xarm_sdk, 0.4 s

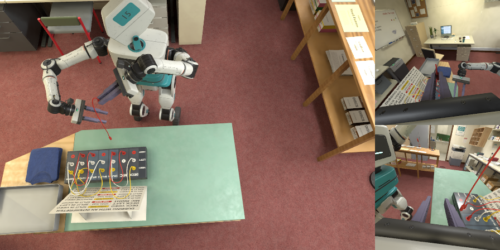R 474 -119 206, -11 86 -50, 99 13 0, 44. L 538 -7 576, 47 -73 -50, -84 -54 0, 11. Base. Camera 962 401 1507, -37 -3 -93, -15 99 2
right.set_servo_cartesian([474.0, -119.1, 206.4, 179.5, -60.3, 98.1])
right.set_gripper_position(290)
left.set_servo_cartesian([538.0, -6.6, 575.8, 179.7, -59.9, -57.0])
left.set_gripper_position(72)
base.move(0.0, 0.0, 0.0)

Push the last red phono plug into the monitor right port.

left.set_servo_cartesian([538.0, -6.6, 575.9, 179.7, -59.9, -57.0])
left.set_gripper_position(3)
base.move(-0.1, 0.0, 0.0)
